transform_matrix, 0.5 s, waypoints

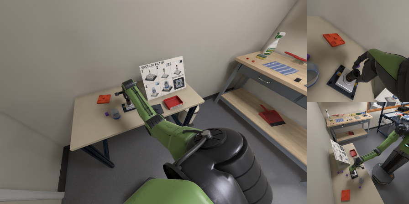R 687 -243 953, 0 0 -100, 97 -23 0, 3, tips 0 34 124, 30 59 125, 7 44 71, -10 41 62. Head -38 48. Camera 112 -49 1544, 53 -41 -74, -62 -79 0
matrix: 0.225 0.974 0.003 0.687 0.974 -0.225 -0.001 -0.243 0.000 0.003 -1.000 0.953; gripper: 0.003; thumb: 0.000 0.034 0.124; index: 0.030 0.059 0.125; middle: 0.007 0.044 0.071; ring: -0.010 0.041 0.062
head: -0.664 0.838

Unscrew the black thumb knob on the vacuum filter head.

matrix: 0.224 0.975 0.002 0.688 0.975 -0.224 0.000 -0.242 0.000 0.002 -1.000 0.952; gripper: 0.018; thumb: 0.013 0.023 0.124; index: 0.016 0.069 0.125
head: -0.661 0.838
